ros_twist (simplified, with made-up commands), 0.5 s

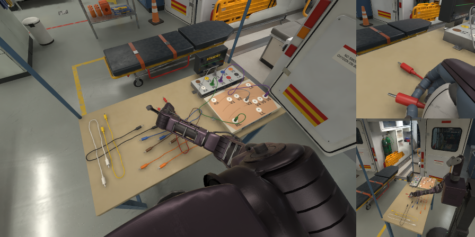R 554 -170 870, 53 26 -81, 44 -90 0, 2, tips 14 26 90, 16 45 92, 5 36 57, -8 34 51, -18 33 47. Base. Head -28 57. Camera 113 -34 1495, 48 -25 -84, -47 -88 0

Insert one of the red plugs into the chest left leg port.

twist: {linear: {x: -0.031, y: -0.123, z: 0.215}, angular: {x: -0.11, y: 0.13, z: 0.79}}
gripper: {position: 0.000}
thumb: {thumb_x: 0.000, thumb_y: -0.001, thumb_z: 0.003}
index: {index_x: 0.000, index_y: 0.001, index_z: 0.002}
middle: {middle_x: 0.000, middle_y: 0.002, middle_z: -0.010}
ring: {ring_x: 0.000, ring_y: 0.002, ring_z: -0.005}
little: {little_x: 0.000, little_y: 0.002, little_z: -0.005}
cmd_vel: {linear: {x: 0.000, y: 0.000}, angular: {z: 0.000}}
head: {pan: 0.00, tilt: 0.00}
